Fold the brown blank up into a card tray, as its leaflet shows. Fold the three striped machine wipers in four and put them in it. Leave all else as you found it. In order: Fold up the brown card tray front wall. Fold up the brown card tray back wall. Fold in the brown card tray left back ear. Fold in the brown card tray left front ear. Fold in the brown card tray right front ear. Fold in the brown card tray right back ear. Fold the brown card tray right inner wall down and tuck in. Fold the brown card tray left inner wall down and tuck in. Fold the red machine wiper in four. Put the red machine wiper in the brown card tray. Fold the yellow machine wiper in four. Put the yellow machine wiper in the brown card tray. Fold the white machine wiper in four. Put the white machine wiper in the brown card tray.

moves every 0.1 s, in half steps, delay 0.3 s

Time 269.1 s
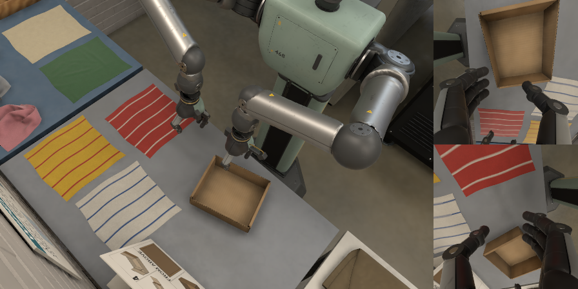C559 R500754419500600501582500558059t500461645i523538646m500538646r477538646e462646469 L539754388500600500435500424059t500539645i523462646m500462647r477462647e591652344

R499498521500480500500e496508521 L484498528
R499498518501482502500 L487498523
R501498512501490502500 L494498512
L501500504
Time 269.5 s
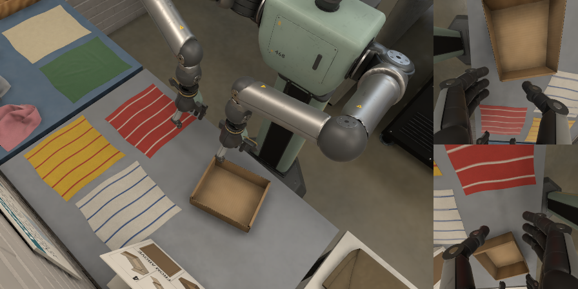C559 R499754425500600500570500571059t500461645i523538646m500538646r477538646e460649477 L535754394500600500435500424059t500539645i523462646m500462647r477462647e585653348

hold
R503498500500500500500
R503498500
hold
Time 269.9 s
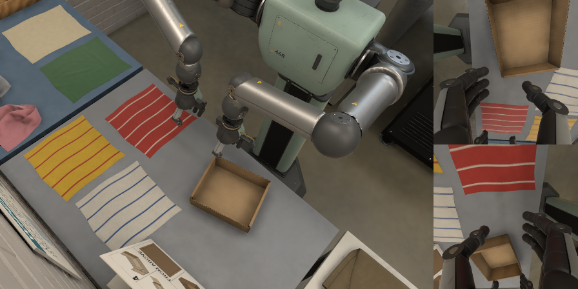C559 R498754427500600500565500576059t500461645i523538646m500538646r477538646e460649479 L533754397500600500435500424059t500539645i523462646m500462647r477462647e582653350

hold
L504498499
R504498499
L503498498
hold
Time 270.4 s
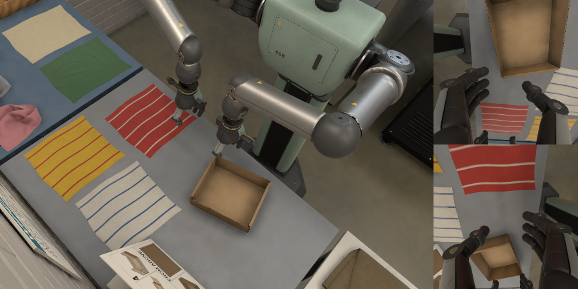C559 R498754427500600500565500576059t500461645i523538646m500538646r477538646e460649479 L533754397500600500435500424059t500539645i523462646m500462647r477462647e582653350

L503498500
hold
B500497500
B500490500
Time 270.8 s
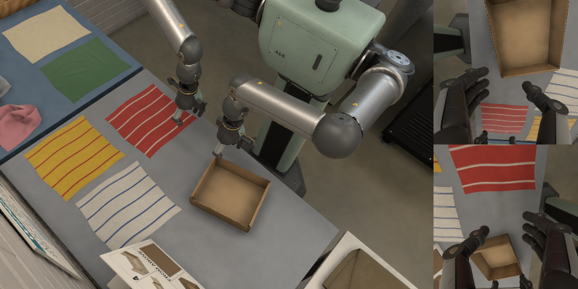C559 R499754427500600500565500576059t500461645i523538646m500538646r477538646e460649479 L533754396500600500435500424059t500539645i523462646m500462647r477462647e582653350

B501479500
B502467500
B502458499
B502450499
B502445499
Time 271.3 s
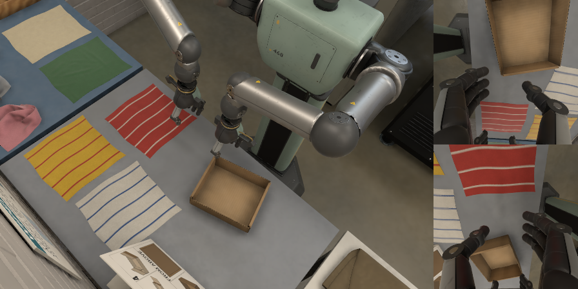C559 R497754428499600501565500576059t500461645i523538646m500538646r477538646e456649481 L532754398500600500435500424059t500539645i523462646m500462647r477462647e579653353

B503440500
R503498500 B503439500
B502440499
B502444499
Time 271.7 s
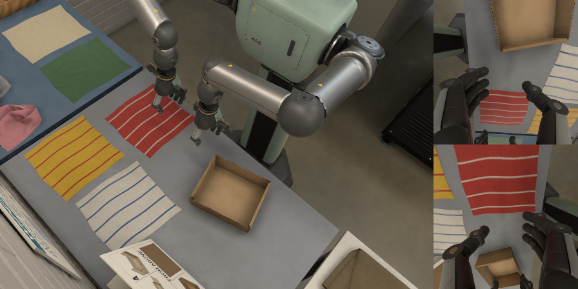C559 R478754442500600500566500575059t500461645i523538646m500538646r477538646e439649494 L513754411500600500435500424059t500539645i523462646m500462647r477462647e562653365

B502449499
B502455499
B502465500
B501475500
